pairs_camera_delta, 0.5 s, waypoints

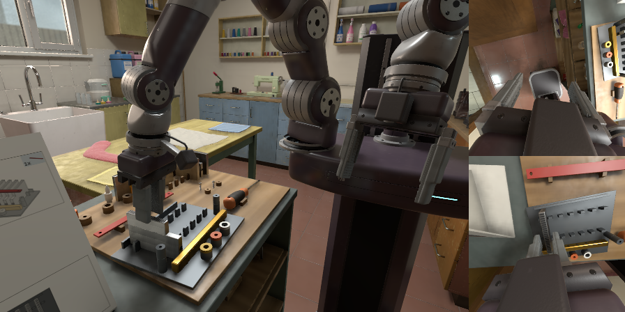R -158 102 484, -11 93 36, 40 -30 87, 24. L 205 35 364, -23 96 13, -64 -25 73, 94. Base. Camera 365, 1 -94 -33

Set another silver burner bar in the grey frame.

R: position x=-14 y=-79 z=+42 rotation rx=-2.3 ry=+19.5 rz=+6.2 | L: position x=+1 y=+0 z=+0 | base forward=+0 left=+0 turn_left=+0.0
